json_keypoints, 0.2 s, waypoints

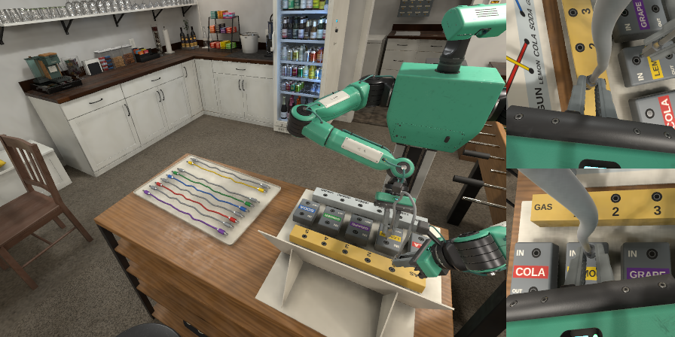R 583 -49 100, 60 10 -79, 17 -99 1, 14. L 693 -7 106, -20 -58 -79, -94 33 -1, 14. Base. Camera 1286 -118 775, -69 -44 -57, -50 86 -5
{"right": {"points": [510.2, -60.7, 195.4, 579.9, -32.5, 100.3, 585.5, -65.6, 100.6]}, "left": {"points": [716.9, 62.8, 200.5, 677.4, -1.2, 105.4, 709.1, -12.3, 105.7]}, "base": [0.0, 0.0, 0.000]}

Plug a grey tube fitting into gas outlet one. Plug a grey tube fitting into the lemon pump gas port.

{"right": {"points": [512.2, -58.4, 191.1, 583.0, -36.9, 96.0, 586.4, -56.9, 96.2]}, "left": {"points": [717.1, 60.3, 194.5, 683.9, -5.8, 99.5, 703.0, -12.6, 99.6]}, "base": [0.0, 0.1, 0.000]}
